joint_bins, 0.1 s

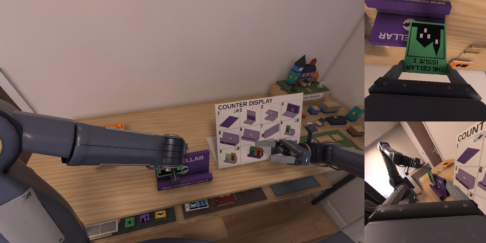R joints 55 41 25 88 40 97 78, 426 -271 992, 0 100 0, 88 1 -48, 110. L joints -23 21 18 123 105 -53 104, 431 81 965, 59 15 -79, -24 97 0, 105. Torso joints 464. Base. Camera 54 3 1481, 72 4 -70, 6 -100 0

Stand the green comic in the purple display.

128 128 128 128 128 128 128 255 128 129 128 128 127 128 129 229 128 128 128 128
